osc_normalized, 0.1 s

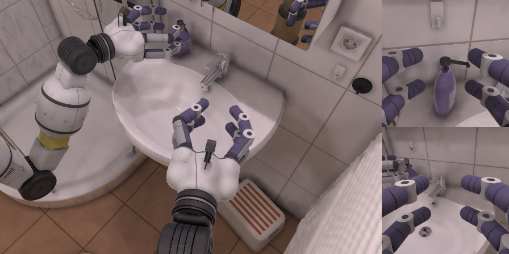R 701 232 231, 44 88 -19, 89 -46 -5, 50, tips 29 -38 235, 29 37 235, -29 38 235, -29 -39 235. L 673 688 147, 87 44 -22, 45 -89 -1, 70, tips 30 48 235, 29 -48 234, -29 -48 234, -29 48 235. Camera 521 -192 888, 14 53 -84, 97 -24 1

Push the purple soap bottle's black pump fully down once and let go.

[0.001, 0.001, 0.000, 0.000, 0.000, 0.000, 0.51, 0.000, 0.000, 0.000, 0.000, 0.000, 0.000, 0.000, 0.000, 0.000, 0.000, 0.000, 0.000, 0.019, 0.006, 0.092, 0.004, -0.013, -0.008, 0.30, 0.000, 0.000, 0.000, 0.000, 0.000, 0.000, 0.000, 0.000, 0.000, 0.000, 0.000, 0.000]
